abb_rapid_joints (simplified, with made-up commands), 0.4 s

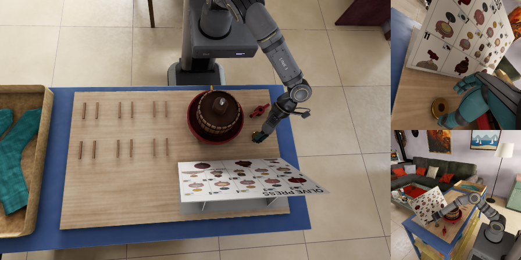R joints 3 46 40 86 -75 66 110, 566 132 882, 1 -1 -100, 71 -70 2, 57, tips 13 5 105, 17 74 106, 3 74 105. Torso joints 521. Base. Camera 793 -212 1692, -30 11 -95, 8 99 9
MoveAbsJ [2.6,46.4,39.6,86.4,-75.0,66.0,110.2], v10, fine, tool0;
g_MoveTo 56.5;
Set_thumb [12.7,5.1,104.8];
Set_index [17.2,73.9,105.6];
Set_middle [3.1,74.4,105.4];
Set_torso [520.6];
Set_base [0.0,0.0,0.0];

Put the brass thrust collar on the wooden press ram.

MoveAbsJ [1.6,48.3,38.2,86.7,-76.4,64.8,112.4], v40, fine, tool0;
g_MoveTo 56.8;
Set_thumb [12.8,4.7,104.8];
Set_index [17.2,74.1,105.5];
Set_middle [3.1,74.2,105.4];
